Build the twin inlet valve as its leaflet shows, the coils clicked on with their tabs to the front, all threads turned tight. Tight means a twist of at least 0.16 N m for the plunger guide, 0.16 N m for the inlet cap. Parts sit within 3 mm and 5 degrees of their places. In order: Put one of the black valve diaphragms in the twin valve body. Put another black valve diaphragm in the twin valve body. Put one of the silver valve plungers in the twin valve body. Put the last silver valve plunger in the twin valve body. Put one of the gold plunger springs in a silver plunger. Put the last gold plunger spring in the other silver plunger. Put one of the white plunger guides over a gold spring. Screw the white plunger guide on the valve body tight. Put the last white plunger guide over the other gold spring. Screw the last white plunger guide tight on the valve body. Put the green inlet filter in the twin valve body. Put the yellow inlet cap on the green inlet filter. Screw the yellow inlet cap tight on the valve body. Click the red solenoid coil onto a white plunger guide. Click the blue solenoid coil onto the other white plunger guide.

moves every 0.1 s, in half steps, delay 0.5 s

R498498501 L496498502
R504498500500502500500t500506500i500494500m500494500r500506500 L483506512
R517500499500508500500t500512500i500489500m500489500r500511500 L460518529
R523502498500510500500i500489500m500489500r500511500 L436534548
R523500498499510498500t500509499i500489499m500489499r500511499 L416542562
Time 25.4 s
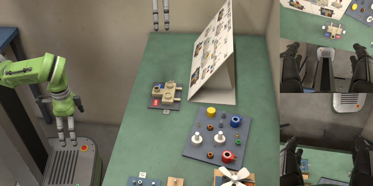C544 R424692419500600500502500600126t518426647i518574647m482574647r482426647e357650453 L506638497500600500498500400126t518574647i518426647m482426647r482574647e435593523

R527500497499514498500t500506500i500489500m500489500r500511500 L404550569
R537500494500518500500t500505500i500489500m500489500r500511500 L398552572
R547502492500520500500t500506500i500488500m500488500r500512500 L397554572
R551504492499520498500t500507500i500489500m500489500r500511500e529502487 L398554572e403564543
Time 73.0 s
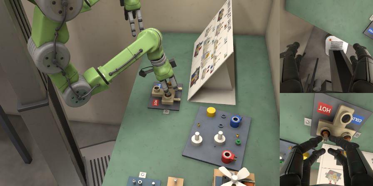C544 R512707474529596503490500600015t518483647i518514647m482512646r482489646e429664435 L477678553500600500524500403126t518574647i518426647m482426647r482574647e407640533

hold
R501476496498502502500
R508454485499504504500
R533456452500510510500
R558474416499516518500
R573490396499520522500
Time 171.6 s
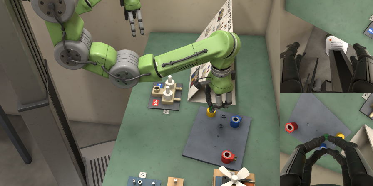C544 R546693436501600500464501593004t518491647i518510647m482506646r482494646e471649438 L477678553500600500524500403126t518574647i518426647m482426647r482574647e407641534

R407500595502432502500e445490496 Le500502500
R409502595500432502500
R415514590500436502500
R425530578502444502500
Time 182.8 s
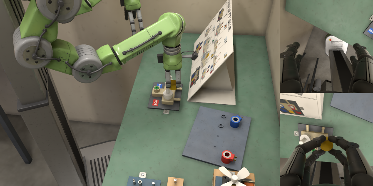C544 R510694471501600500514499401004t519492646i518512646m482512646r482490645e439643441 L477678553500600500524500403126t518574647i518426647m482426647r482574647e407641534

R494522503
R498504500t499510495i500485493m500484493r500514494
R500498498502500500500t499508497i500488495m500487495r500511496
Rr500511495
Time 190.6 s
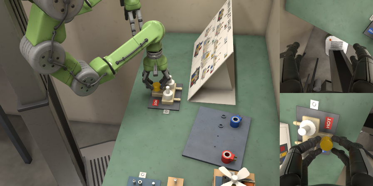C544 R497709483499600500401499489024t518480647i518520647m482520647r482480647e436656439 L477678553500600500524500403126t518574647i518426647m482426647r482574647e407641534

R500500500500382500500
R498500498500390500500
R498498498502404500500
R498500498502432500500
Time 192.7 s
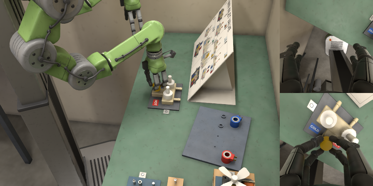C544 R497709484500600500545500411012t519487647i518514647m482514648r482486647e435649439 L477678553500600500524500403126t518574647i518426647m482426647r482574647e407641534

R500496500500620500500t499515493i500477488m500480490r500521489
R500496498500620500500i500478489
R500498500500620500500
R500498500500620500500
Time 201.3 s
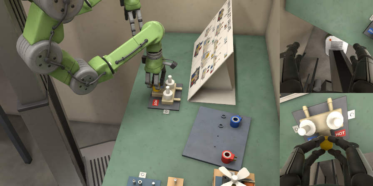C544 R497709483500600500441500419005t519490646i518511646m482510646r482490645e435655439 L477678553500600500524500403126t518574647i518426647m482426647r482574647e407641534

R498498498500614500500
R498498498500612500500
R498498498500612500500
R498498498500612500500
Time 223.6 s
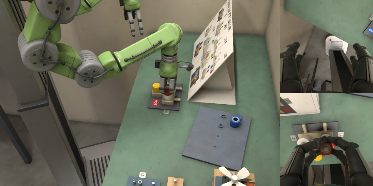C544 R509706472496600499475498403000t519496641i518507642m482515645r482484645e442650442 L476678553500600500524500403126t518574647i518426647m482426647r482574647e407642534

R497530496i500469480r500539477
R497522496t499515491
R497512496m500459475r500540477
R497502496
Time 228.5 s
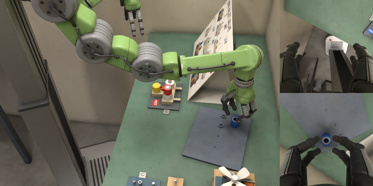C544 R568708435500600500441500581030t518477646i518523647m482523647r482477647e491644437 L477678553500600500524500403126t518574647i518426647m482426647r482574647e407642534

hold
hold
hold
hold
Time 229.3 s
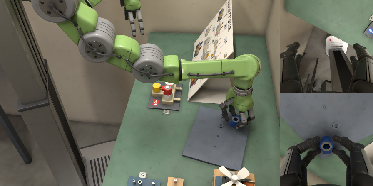C544 R568717435500600500445500584030t518477646i518523647m482523647r482477647e491645437 L477678553500600500524500403126t518574647i518426647m482426647r482574647e407642534

Rt500504500i500494500m500497500r500501500
Rt500499500i500494500m500499500r500499500
Rt500512495i500484493m500482492r500519492
Rt500522489i500472485m500469484r500533483
Rt500519491i500478488m500472486r500530485
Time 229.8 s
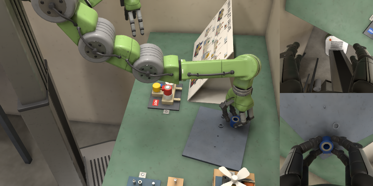C544 R568717435500600500445500584018t518485647i518519647m482519647r482483647e491645437 L477678553500600500524500403126t518574647i518426647m482426647r482574647e407642534

Rt500513493i500483491m500474487r500528486
Rt500510495i500484492m500474488r500526487
Rt499510496i500485493m500475489r500526488
Rt499509496m500476489r500525488
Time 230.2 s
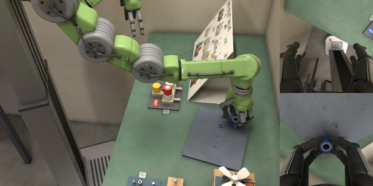C544 R568717435500600500445500584006t519489645i518511645m482517646r482484646e491645437 L477678553500600500524500403126t518574647i518426647m482426647r482574647e407642534

Ri500486494
Ri500487494m500477490r500524489
R498486500t500508496i500488495
R498464500m500478490r500523489
R496436501
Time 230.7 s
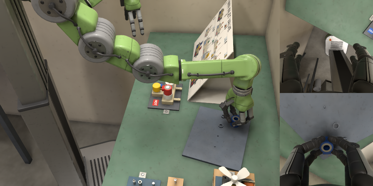C544 R568717435500600500445500584005t519490645i518511645m482517646r482485646e491645437 L477678553500600500524500403126t518574647i518426647m482426647r482574647e407642534

R496412501500498500500t499508497i500488495
R475410510500482500500t499510495i500485493m500475488r500526487
R441426527500454500500t499512495i500482492m500472487r500529486
R407454543500426502500t499514493i500480490m500470485r500531484
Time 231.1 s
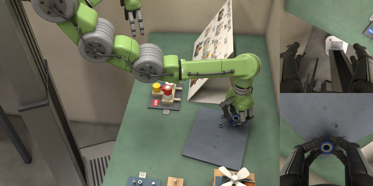C544 R568714435500600500445500584005t519490645i518511645m482517646r482485646e491644437 L477678553500600500524500403126t518574647i518426647m482426647r482574647e407642534

R387480552498410502500t499513494
R377494557498402502500t499512494i500482491m500472486r500528486
R378500559500398502500m500473487
R387502568500396502500t499511495i500483492r500527487
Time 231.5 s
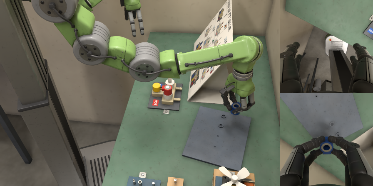C544 R565698436501600500437500578005t519490645i518511645m482517646r482485646e489643438 L477678553500600500524500403126t518574647i518426647m482426647r482574647e407642534

R403502580500396502500
R423500591500394502500
R439502601501394504500t499510495i501484493m501474488r501526487
R446502608500396502500
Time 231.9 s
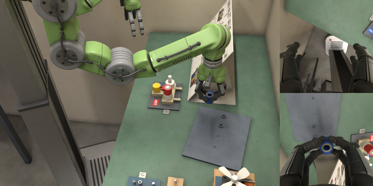C544 R538694449501600500401501514004t519491645i518511645m482517646r482485646e463649442 L477678553500600500524500403126t518574647i518426647m482426647r482574647e407642534

R452500607500398502500
R458500594500410502500
R467500572502432502500
R478500544502458500500i501485493m501475488
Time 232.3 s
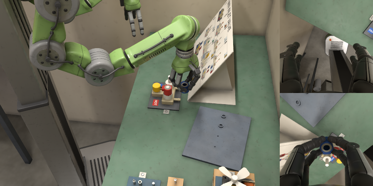C544 R521694467501600500419500442004t519491645i518511645m482517646r482485646e450649444 L477678553500600500524500403126t518574647i518426647m482426647r482574647e407642534

R489500518502480500500
hold
hold
Re502490500
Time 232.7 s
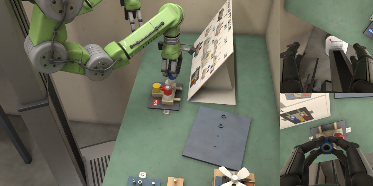C544 R513694487500600499469499405004t519491645i518511645m482517646r482485646e449647447 L477678553500600500524500403126t518574647i518426647m482426647r482574647e407642534

hold
R498498500
hold
R500504500500500502500
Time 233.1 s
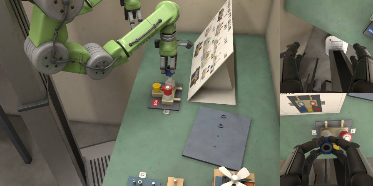C544 R512694489500600500478500403004t519491645i518511645m482517646r482485646e448647447 L477678553500600500524500403126t518574647i518426647m482426647r482574647e407642534

R502516500501500504500
R504522497501498504500m501474488r501527487
R502520498
R498512500502500502500
hold
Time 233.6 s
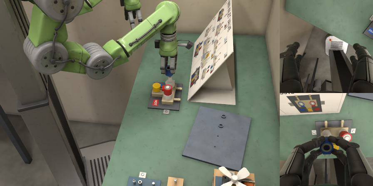C544 R512694489500600500478500403004t519491645i518511645m482517646r482485646e448646447 L477678553500600500524500403126t518574647i518426647m482426647r482574647e407642534

R498500498
R498500498500500498500t499509496i501486494
hold
hold
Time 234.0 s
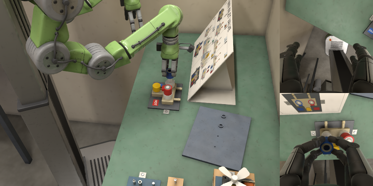C544 R512699489497600501478500402004t519491645i518511645m482517646r482485646e450647448 L477678553500600500524500403126t518574647i518426647m482426647r482574647e407642534

R498516500
R498534498
R498536498
R500528500i501487495m501475488r501526487
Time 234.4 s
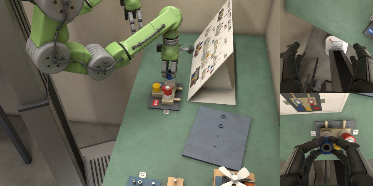C544 R512699489497600501478500402004t519491645i518511645m482517646r482485646e449648448 L477678553500600500524500403126t518574647i518426647m482426647r482574647e407642534

R500522500
R498522498
R497530496i501485494m501473488r501526487
R497536496t500512494i500479489r500526488
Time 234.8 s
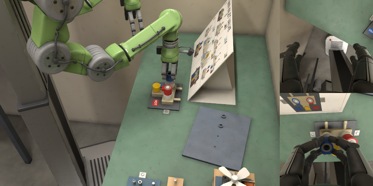C544 R512703489497600501478500402005t519490645i518511645m482517646r482485646e449649448 L477678553500600500524500403126t518574647i518426647m482426647r482574647e407642534

R497536496t500514493i500477488m500470487r500528487
Rt500514492i500476486m500468485r500529485
Ri500477487r500530485
Rt499510494i500479488r500529486
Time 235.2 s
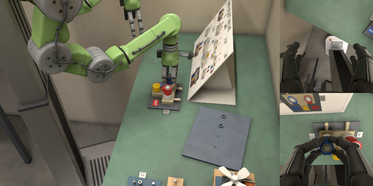C544 R512706489498600501478501402004t518491644i518511645m482517646r482486645e449650448 L477678553500600500524500403126t518574647i518426647m482426647r482574647e407642534

Ri500479488m500467484r500530485
R495516497t499509495i500477488m500466483r500531485
R496508499t499510495m500465483
R496500499i500477487r500532484
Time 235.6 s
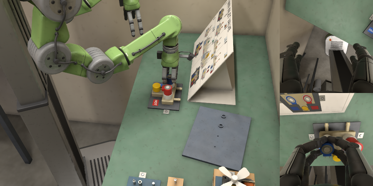C544 R513707489498600502478501402000t519496642i518509643m482518645r482486644e449651448 L476678553500600500524500403126t518574647i518426647m482426647r482574647e407642534

R494494499t499509495i500478487m500466483r500532484
R494492499t499508496i500481489m500468485r500530486
Rt499506497i500484491m500472487r500527488
Rt499504497i500486492m500474488r500525489
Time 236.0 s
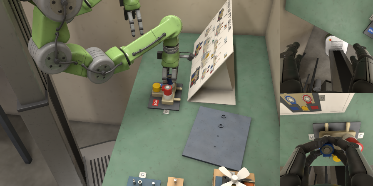C544 R513707489497600501478501402000t519498641i518507643m482517645r482486644e449651448 L477678553500600500524500403126t518574647i518426647m482426647r482574647e407642534

Rt499503498i500489494m500477490r500523491
R496498499t499502498i500492495m500479491r500520492
R496498499500500500500
Rm500479492
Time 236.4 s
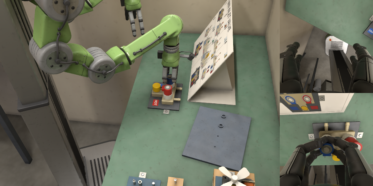C544 R513707489497600501478500402000t519498642i518506643m482517646r482485645e449651447 L477678553500600500524500403126t518574647i518426647m482426647r482574647e407642534

Rr500521492
R498498498500500500500
hold
Rt499503498i500492495
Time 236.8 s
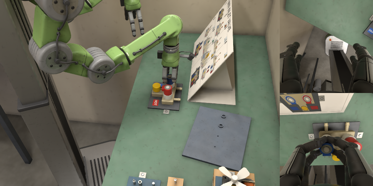C544 R513707489497600501478501402000t519496642i518506643m482517646r482485645e449651447 L477678553500600500524500403126t518574647i518426647m482426647r482574647e407642534

Rt499502498i500493495
R498498498500500500500t500501498i500493496
hold
Ri500494496
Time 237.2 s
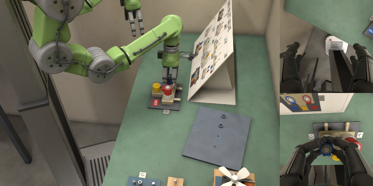C544 R513707489496600502478501402000t519496642i518506643m482517646r482485646e449651447 L477678553500600500524500403126t518574647i518426647m482426647r482574647e407642534

Rt499501499
Rt499500499
Rt499498499i500496497m500481492r500519492
Rt499492502i500505501m500490496r500510497
Rt500483504i500515504m500501499r500499500
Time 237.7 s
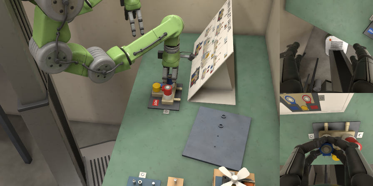C544 R513707489496600502478501402000t519495641i518506642m482516646r482484646e449650447 L477678553500600500524500403126t518574647i518426647m482426647r482574647e407642534

Rt500481505i500519504m500505500r500494501
Rt500485504i500517504m500505500r500493501
Rt500495502i500508502m500505501r500494501
Ri500501500m500502500r500497500
R496498501498500498500t500502500r500499500
Ri500498500r500501500
R496496503t500502500i500498500
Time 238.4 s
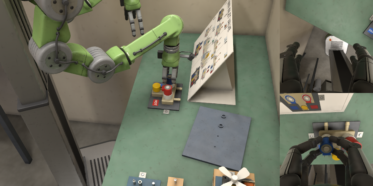C544 R512707489496600502478501402021t519480645i518517645m482519646r482482646e449650447 L477678553500600500524500403126t518574647i518426647m482426647r482574647e407642534

hold
hold
R498500498
R498492498t500501500i500499500
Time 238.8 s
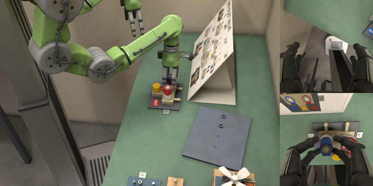C544 R512707489497600501478500402033t519476647i518525647m482522646r482477647e449650447 L477678553500600500524500403126t518574647i518426647m482426647r482574647e407642534

R498474498
R497450494
R496430484
R490428463500500498500
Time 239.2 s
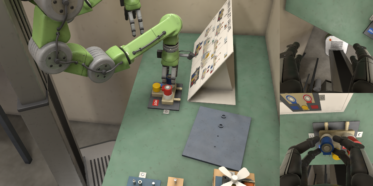C544 R512706489497600501478500402030t519477647i518523647m482522646r482478647e449650448 L477678553500600500524500403126t518574647i518426647m482426647r482574647e407642534

R481448428
R475470403498500498500
R473484393498500498500
R477492402498500498500
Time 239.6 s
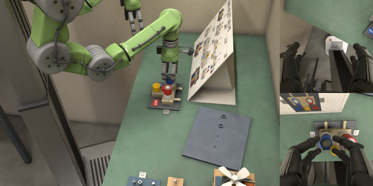C544 R512697488497600501478500402028t519478647i518522647m482522646r482478647e449647447 L477678553500600500524500403126t518574647i518426647m482426647r482574647e407642534

R482496426498500498500
R489498453
hold
R497500496
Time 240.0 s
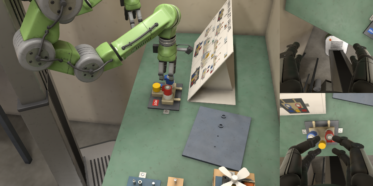C544 R509689473499600501478501402028t519478647i518522647m482522646r482478647e442644442 L477678553500600500524500403126t518574647i518426647m482426647r482574647e407642534

R498500500
hold
hold
hold
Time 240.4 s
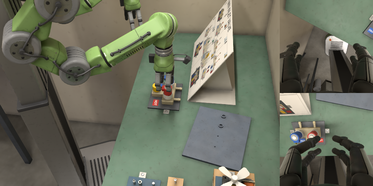C544 R506688459500600501478501402028t519478647i518522647m482522646r482478647e433642438 L477678553500600500524500403126t518574647i518426647m482426647r482574647e407642534

hold
hold
hold
hold
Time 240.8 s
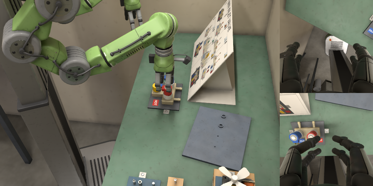C544 R506688459500600500478500402028t519478647i518522647m482522646r482478647e433642438 L477678553500600500524500403126t518574647i518426647m482426647r482574647e407642534

hold
hold
hold
hold
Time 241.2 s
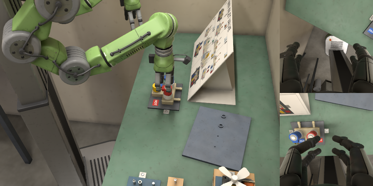C544 R506688459500600500478500402028t519478647i518522647m482522646r482478647e433642438 L477678553500600500524500403126t518574647i518426647m482426647r482574647e407642534

hold
hold
hold
hold
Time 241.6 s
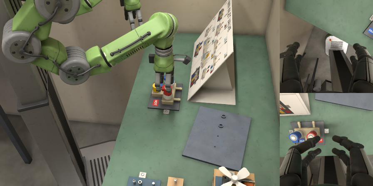C544 R506688459500600500478500402028t519478647i518522647m482522646r482478647e433642438 L477678553500600500524500403126t518574647i518426647m482426647r482574647e407642534

done
